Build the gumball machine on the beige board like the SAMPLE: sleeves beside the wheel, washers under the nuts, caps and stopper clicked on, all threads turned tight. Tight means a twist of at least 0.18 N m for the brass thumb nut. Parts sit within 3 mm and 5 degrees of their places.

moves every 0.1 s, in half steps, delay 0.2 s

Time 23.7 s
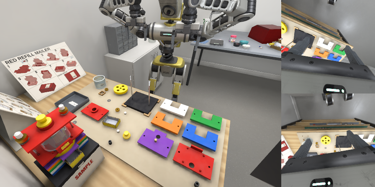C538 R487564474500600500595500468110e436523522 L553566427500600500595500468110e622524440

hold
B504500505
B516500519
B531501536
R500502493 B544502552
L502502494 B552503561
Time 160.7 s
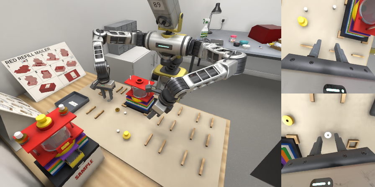C538 R440636412500600500404500527038e426560479 L506619359460588524552500586042e592564378

R502528501
R500526500
R500516500
hold
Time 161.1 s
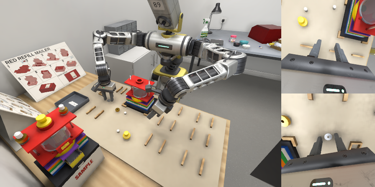C538 R440641412500600500404500527038e426561478 L506619359460588524552500586042e592564378

R500508500500500500480
hold
hold
hold
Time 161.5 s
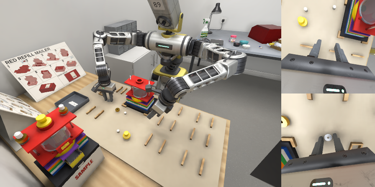C538 R440641412500600500404500527023e426562478 L506619359460588524552500586042e591564378

hold
R500508500500500500493
R500508500500500500504
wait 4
R499486502
R502458501
R507418498e504458511
R516392499e509446512
R534382498e514446505
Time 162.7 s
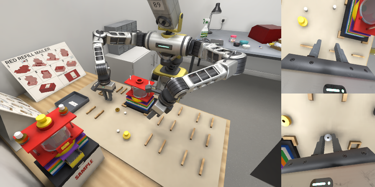C538 R440638412500600499404500527023e426560479 L505619359460589524552500586042e592564378

R554386498e520448497
R574396495e528448486
R588406492e535448479
R596414494
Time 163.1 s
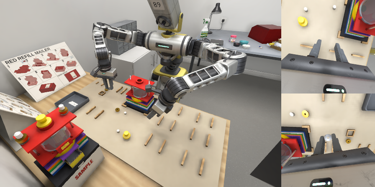C538 R447614411500600499404500527023e429549481 L506619359460588524552500586042e592564378

R596418494
R585428493
R569442494501502498500
R550462497
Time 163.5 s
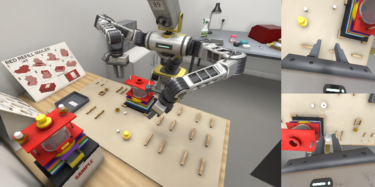C538 R467595410499600499404500527023e437538476 L506619359460589524552500586042e591564378

R534478498
R516492499
R506498499
hold
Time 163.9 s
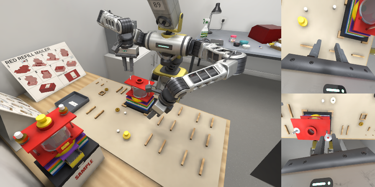C538 R478585409500600500404500528023e443533472 L506619359460589524552500586042e591564378

hold
R498514499
R498528499
R500532500
R500528500
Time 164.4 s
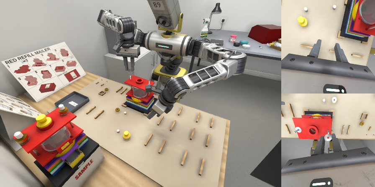C538 R479586409500600500404500528023e443533472 L506619359460588524552500586042e592564378

R500518500
R500512500
R500510500
R500508500
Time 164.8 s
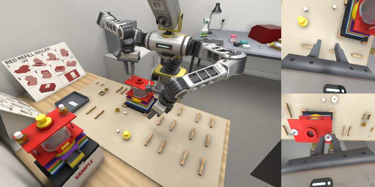C538 R479592409500600500404500528023e442536471 L506619359460588524551500586042e592564378

R500504500
hold
hold
R500514500
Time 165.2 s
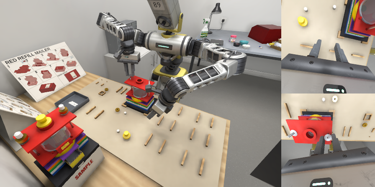C538 R479593409500600500404500528023e442536471 L506619359460588524551500586042e592564378

R500528500
R500534500
R500530500e497504498
R500518500
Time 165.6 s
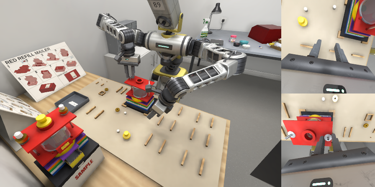C538 R479597409500600500404500528023e441537470 L506619359460588524551500586042e592564378

hold
hold
hold
R500500500500500500510
R500500500500500500509
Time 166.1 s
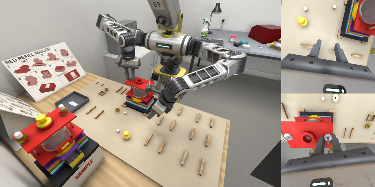C538 R479600409500600500404500528023e441538470 L506619359460588524552500586042e592564378

hold
hold
R500488500 L491502506
R500464500 L474508515
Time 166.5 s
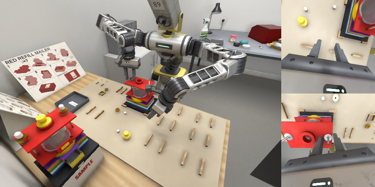C538 R479600409500600500404500528032e441538470 L506619359460588524552500586042e592564378

R496430502500500500510 L450516530
R492400504 L428522544
R473430517500504500500 L411526554
R443510537500508500500 L402530559
